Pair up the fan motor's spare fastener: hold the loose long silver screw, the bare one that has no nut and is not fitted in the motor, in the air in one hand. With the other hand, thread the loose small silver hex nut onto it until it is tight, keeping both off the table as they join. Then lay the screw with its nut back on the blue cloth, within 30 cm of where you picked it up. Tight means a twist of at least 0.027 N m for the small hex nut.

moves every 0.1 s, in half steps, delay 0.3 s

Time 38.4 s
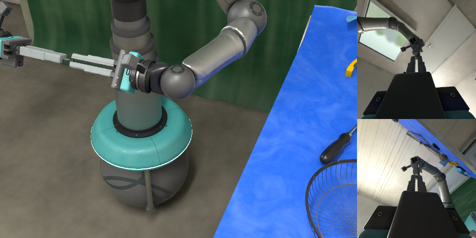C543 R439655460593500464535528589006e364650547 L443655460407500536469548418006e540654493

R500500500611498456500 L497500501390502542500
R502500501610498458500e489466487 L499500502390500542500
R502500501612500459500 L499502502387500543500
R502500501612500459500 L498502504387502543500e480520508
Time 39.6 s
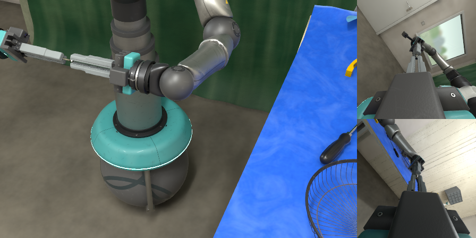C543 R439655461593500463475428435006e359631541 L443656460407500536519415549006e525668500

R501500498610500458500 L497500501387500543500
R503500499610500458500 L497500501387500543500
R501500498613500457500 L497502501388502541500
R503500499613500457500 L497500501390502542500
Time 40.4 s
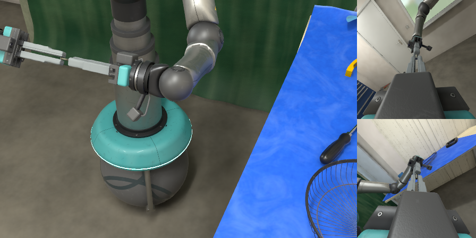C543 R439655461593500464479581445006e360619535 L443656460407500536527566570006e516672501

L497500501495502502507
hold
hold
R500500500492498503500 L501498498508498497500
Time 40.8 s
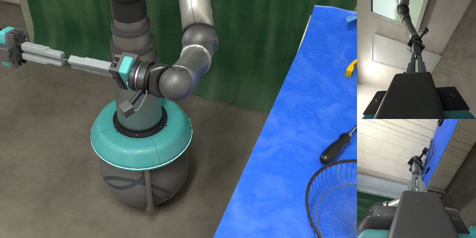C543 R439654460593500463492598481006e361616533 L443656460407500536515591538012e515672501

R500500500455498517500 L502498501545498483500
R500500500413500533500 L502500501587500467500
R499500502393500541500 L500500500607500459500
R499500502390500542500 L500498500610500458500
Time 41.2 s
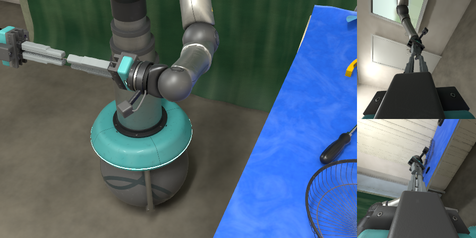C543 R439655460593500464490596475006e361617533 L443656460407500536516589543013e516672501

R500500500390500542500 L500500500612500459500
R500500500388500541500 L500500500613498457500
R500500500388500541500 L500500500613500457500
R500500500390500542500e498524512 L500500500610500458500
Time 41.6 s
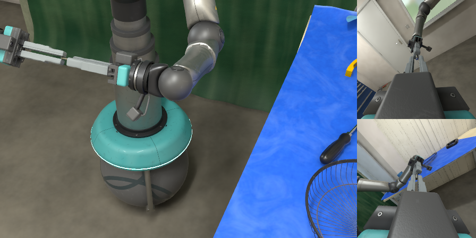C543 R439655461593500464468546417006e359624537 L443656460407500536535527590013e519671501

R500500500390500542500 L500500500612500459500
R500498500390500542500 L502498501611498456500
R500500500388500541500 L500498500611500456500
R500500500388500541500 L500500500612500459500
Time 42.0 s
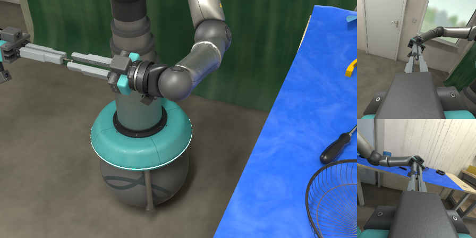C543 R439655461593500464467461414006e359630540 L443656460407500536530443577013e524669500

R500502500390500542500 L501500498612498459500
R500500500390500542500e503524511 L502500501610498458500e530480491
R500500500388500541500 L500498500612500459500
R500500500388500541500 L500500500613500457500
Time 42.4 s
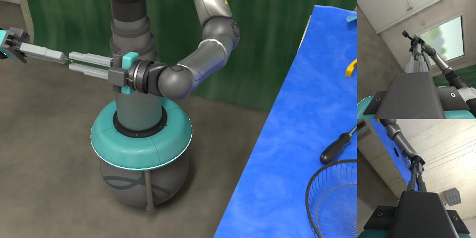C543 R439655461593500464489404472006e360637543 L443656460407500536503400508013e529666498

R500500500390500542500 L500500500612498459500
R502498501390500542500 L502498501610498458500
R503500499390500542500e510524507 L503500499612500459500
R500500500390500542500 L501500498612498459500
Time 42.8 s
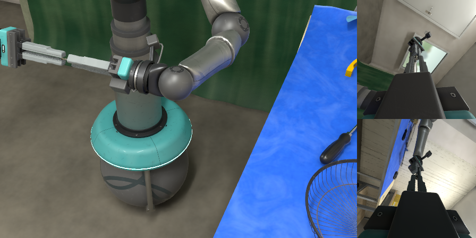C543 R439655461593500464520416551006e361643545 L443656460407500536474429434013e534661496

R498500499388500541500 L500500500612498459500
R500500500387500543500 L500500500612500459500
R501502498389500544500 L501500498612500459500e518468487
R500500500398500539500 L501500498604498462500
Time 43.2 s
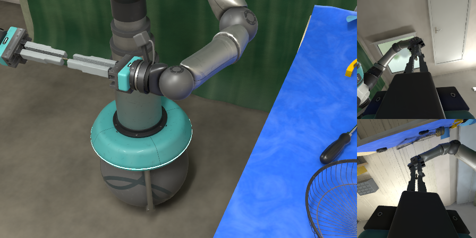C543 R439655461593500464536487592006e364649547 L443656460407500536464509407013e538657494

R500500500435500525500 L500498500565498475500
R500500500475500509500 L499500502525500491500
hold
hold
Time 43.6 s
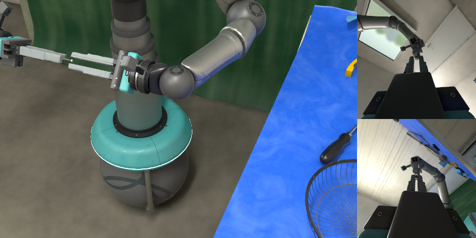C543 R439655461593500464528563572006e367654548 L443656460407500536477578442013e541651492

L500500500498500499487
hold
hold
hold
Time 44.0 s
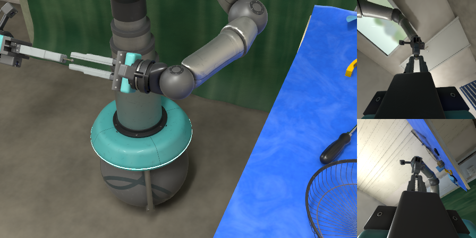C543 R439655461593500464527567569006e367655548 L443656461407500536479581446013e541651492

R500500500508500497500 L500500500494500503500
R500500500545500483500e488484496 L500500500455500517500
R500500500586500466500 L500500500413500533500
R500500500607500459500 L498500499393502541500
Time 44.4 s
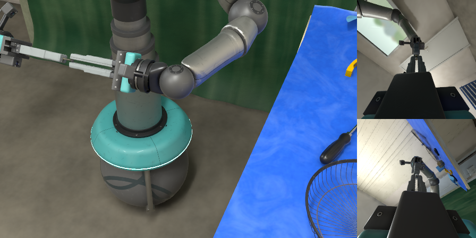C543 R439655461593500464527565571006e367654548 L443655461407500536479580444006e541651492

R500500500612500459500 L499500502388502541500
R500500500610500458500e484466492 L499500502388500541500
R499500502611500456500 L499500502388502541500
R500500500612500459500 L497500501388502541500
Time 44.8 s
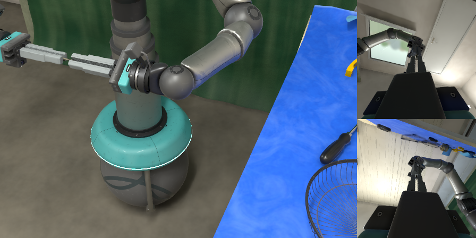C543 R439655460593500464536496593006e364649547 L443656460407500536464517408006e538657494

R500500500612500459500 L497502501388502541500
R502500501612500459500 L499500502390502542500e482520509
R500500500610500458500 L499500502390502542500
R501500498610500458500 L499500502387500543500
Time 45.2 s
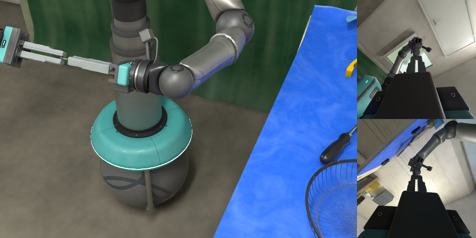C543 R439655461593500464522421557006e361642545 L443656460407500536472435429006e534662497

R500500500613500457500e494464486 L499502502387500543500
R500500500612500459500 L499502502388502541500
R501498498612500459500 L498500499388502541500
R501498498612500459500 L497500501387500543500
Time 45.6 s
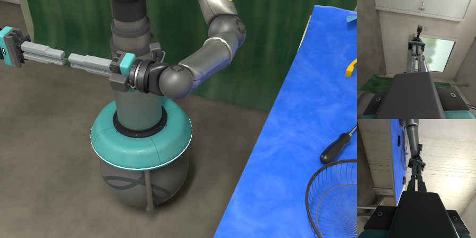C543 R439655461593500464492402480006e360636543 L443656461407500536500400500006e529666499

R500500500610500458500 L499502502387500543500
R500500500610500458500 L499502502388502541500e482510504
R501500498613500457500 L498502499388502541500
R501498498610500458500e503464481 L498500499390500542500
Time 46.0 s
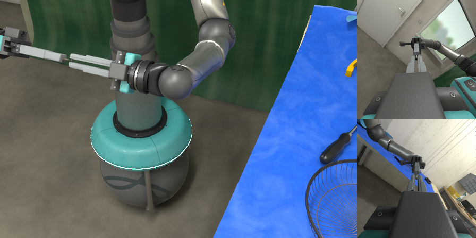C543 R439655461593500464468454417006e359630540 L443656460407500536528436572006e523669500

R502498501610500458500 L499500502389500544500
R502498501610500458500 L499500502387500543500
R501500498613500457500 L498500499387500543500
R501500498611500456500 L498500499388500541500
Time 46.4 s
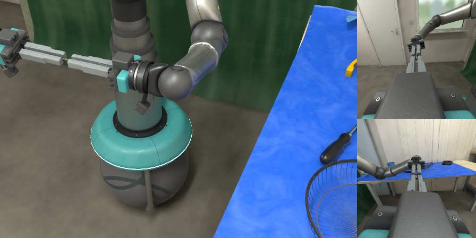C543 R439655461593500464466538414006e359623537 L443656460407500536535517592006e519672501

R502500501602500461500 L498500499396500538500
R502500501565500475500 L499500502433502524500
R502500501525498491500 L499500502475500509510
L500502500496500503507
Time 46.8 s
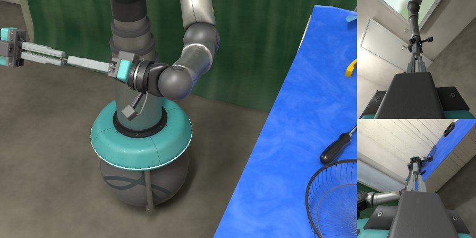C543 R439655460593500463488595470006e361618534 L443656460407500536519586548006e514673502

R500502500500500500500
hold
R500500500492500503500 L499498502506500497500
R500500500455500517500e498504504 L499498502545500483500
